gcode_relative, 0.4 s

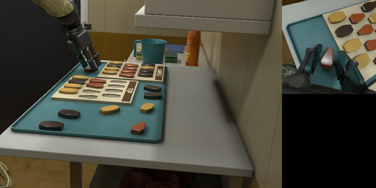R 605 172 41, 25 41 -88, 85 -53 0, 47. Camera 1108 -1146 390, -20 93 -32, 97 23 5

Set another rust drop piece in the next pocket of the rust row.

G91 G1 X-0.3 Y0.4 Z-2.1 A0.2 B-0.1 C0.0 S46.6
